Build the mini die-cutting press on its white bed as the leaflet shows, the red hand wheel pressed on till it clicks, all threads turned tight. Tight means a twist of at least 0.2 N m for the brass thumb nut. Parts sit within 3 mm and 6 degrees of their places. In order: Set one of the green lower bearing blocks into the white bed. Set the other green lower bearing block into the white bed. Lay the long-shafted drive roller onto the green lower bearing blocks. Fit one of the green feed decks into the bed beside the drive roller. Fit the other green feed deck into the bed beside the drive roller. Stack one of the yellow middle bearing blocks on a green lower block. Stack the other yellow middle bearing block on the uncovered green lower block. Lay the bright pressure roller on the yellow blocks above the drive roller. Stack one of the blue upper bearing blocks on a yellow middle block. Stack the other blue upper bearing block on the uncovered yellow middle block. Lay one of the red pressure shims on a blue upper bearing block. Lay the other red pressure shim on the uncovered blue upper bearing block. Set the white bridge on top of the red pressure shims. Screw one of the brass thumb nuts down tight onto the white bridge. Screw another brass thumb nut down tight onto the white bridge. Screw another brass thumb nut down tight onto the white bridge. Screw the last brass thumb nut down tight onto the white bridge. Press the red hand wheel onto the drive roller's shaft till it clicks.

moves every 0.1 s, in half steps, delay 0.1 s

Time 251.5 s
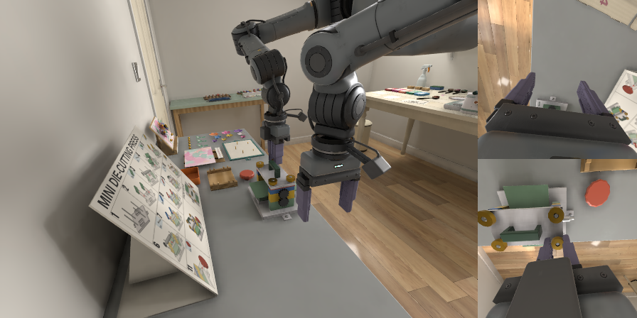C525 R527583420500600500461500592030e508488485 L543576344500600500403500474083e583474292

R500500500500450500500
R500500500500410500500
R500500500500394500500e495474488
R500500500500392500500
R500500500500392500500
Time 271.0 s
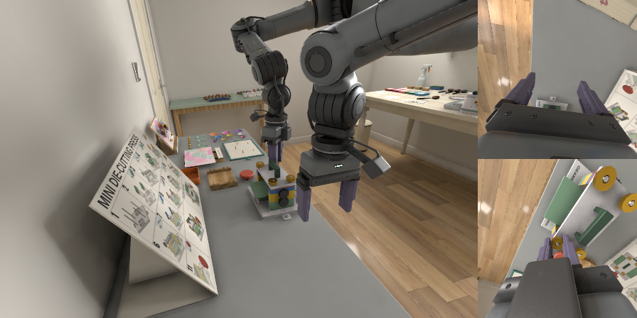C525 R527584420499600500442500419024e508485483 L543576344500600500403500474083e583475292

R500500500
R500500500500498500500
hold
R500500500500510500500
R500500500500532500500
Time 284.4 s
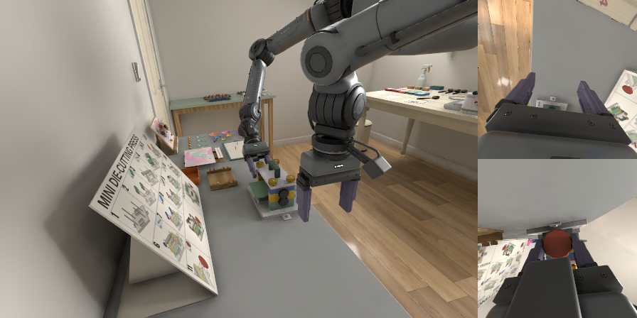C525 R518600428523550417596500526054e524501528 L543576344500600500403500474083e583475292

hold
R500500500
hold
hold
hold
R500500500500500500511
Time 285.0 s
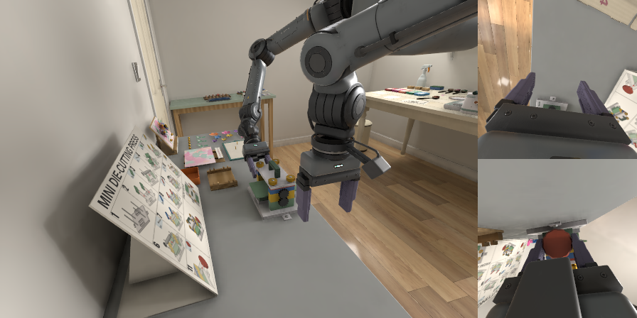C525 R518600428523550417596500526054e524501527 L543576344500600500403500474083e583475292

hold
hold
hold
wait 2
R498496506
R493482525
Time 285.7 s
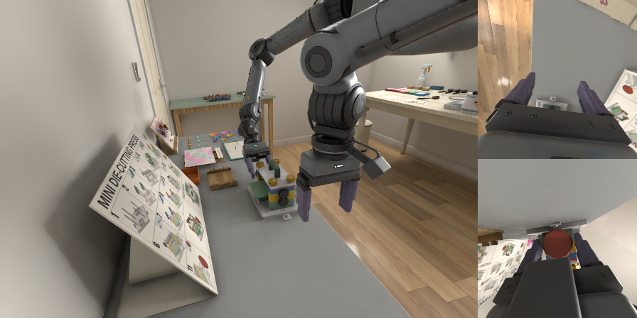C525 R518600428523550417596500526065e524501527 L543576344500600500403500474083e583475292

R487466548
R482442568
R479422575
R479414577
R482418572
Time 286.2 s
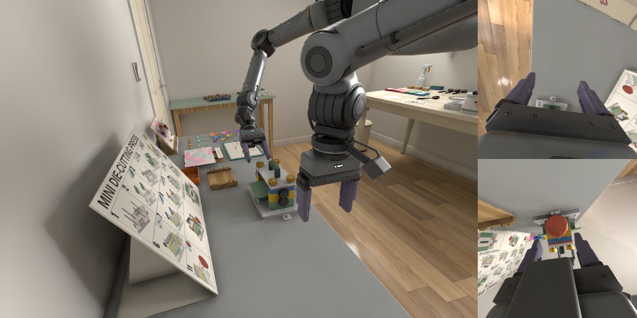C525 R514587442522551417597501526065e529490540 L543576344500600500403500474083e583475292

R487436555
R490456537e529480531
R495478517
hold
hold
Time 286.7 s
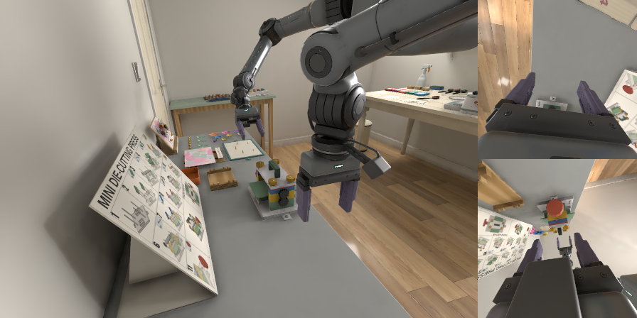C525 R510572456523551417596500526065e537480551 L543576344500600500403500474083e583475292

hold
hold
hold
hold
hold
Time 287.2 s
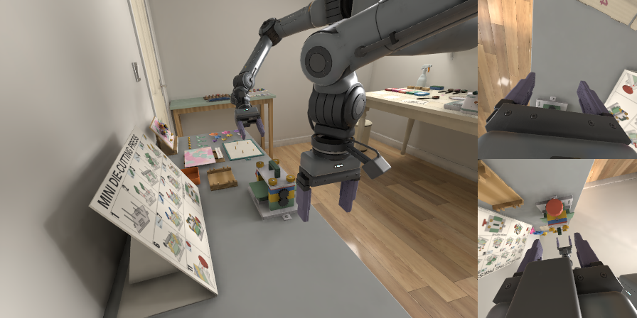C525 R510572456523550417596500526065e537480551 L543576344500600500403500474083e583475292

hold
hold
hold
hold
hold
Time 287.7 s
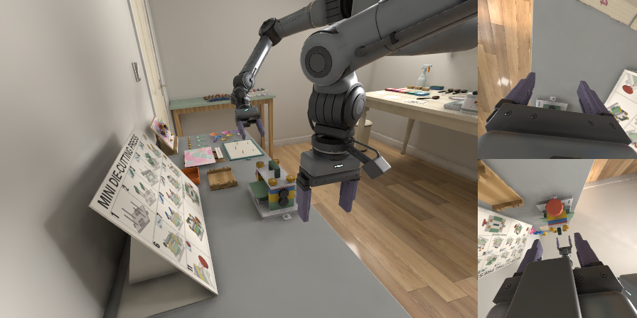C525 R510572455523550417596500526065e537480551 L543576344500600500403500474083e583475292

done
